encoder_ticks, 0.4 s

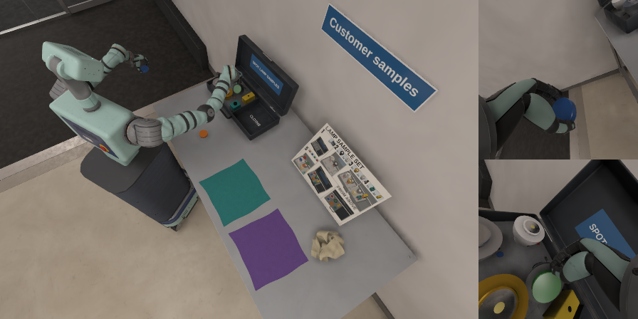R joints 59 27 -19 46 48 -71 37, 696 -279 104, 1 0 -100, 100 -9 1, 0, tips 12 40 101, 18 45 103, 3 43 104. L joints 30 44 -14 120 71 -115 76, 479 253 172, 0 0 -100, -100 -1 0, 44, tips 13 -11 104, 18 -67 105, 3 -69 106. Torso joints 296. Base. Camera -217 -814 1207, 37 22 -90, 48 -88 -2
2722,2358,1833,2577,2592,1243,2465,0,12,40,101,18,45,103,3,43,104,2389,2544,1885,3418,2861,736,2917,44,13,-11,104,18,-67,105,3,-69,106,296,0,0,2048

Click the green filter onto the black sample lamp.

2729,2348,1827,2530,2586,1278,2442,0,13,39,102,17,47,104,3,41,104,2395,2541,1882,3410,2860,735,2917,29,14,-28,101,17,-57,104,3,-63,105,295,0,0,2048
